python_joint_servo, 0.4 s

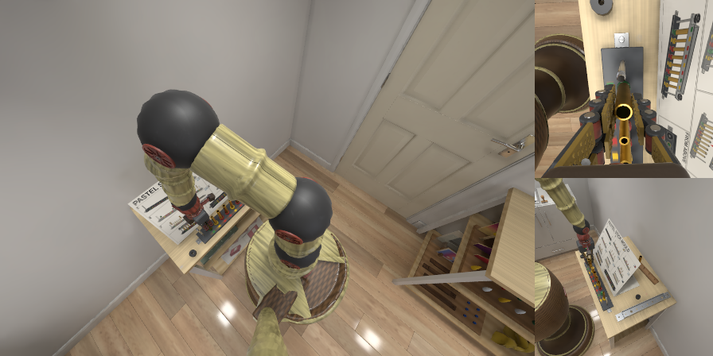R joints -19 7 41 113 2 18 -73, 402 131 890, 0 1 -100, 100 1 0, 20. Torso joints 280. Base. Camera 20 143 1755, 34 -38 -86, -75 -67 0
arm.servo_j([-0.330, 0.127, 0.722, 1.979, 0.029, 0.311, -1.279])
arm.gripper.move(0.020)
torso.move(0.280)
base.move(0.000, 0.000, 0.000)

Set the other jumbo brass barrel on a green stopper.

arm.servo_j([-0.329, 0.153, 0.686, 2.005, 0.031, 0.294, -1.282])
arm.gripper.move(0.037)
